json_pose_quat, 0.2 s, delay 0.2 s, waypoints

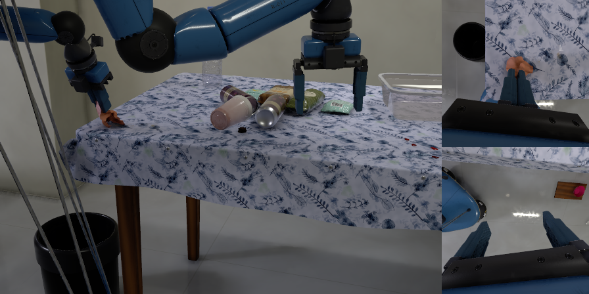R 531 -286 907, 10 3 -99, 86 -50 7, 94. L 262 240 808, 37 27 -89, 59 -81 0, 6. Camera -62 -963 1145, 45 82 -34, 88 -48 1
{"right": {"position": [0.531, -0.286, 0.907], "rotation": [0.011, 0.864, 0.500, 0.049], "gripper": 0.094}, "left": {"position": [0.262, 0.240, 0.808], "rotation": [0.071, -0.925, -0.301, -0.223], "gripper": 0.006}}

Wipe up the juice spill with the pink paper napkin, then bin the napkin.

{"right": {"rotation": [0.012, 0.862, 0.504, 0.049]}, "left": {"position": [0.221, 0.249, 0.854], "rotation": [0.070, -0.925, -0.301, -0.222], "gripper": 0.002}}
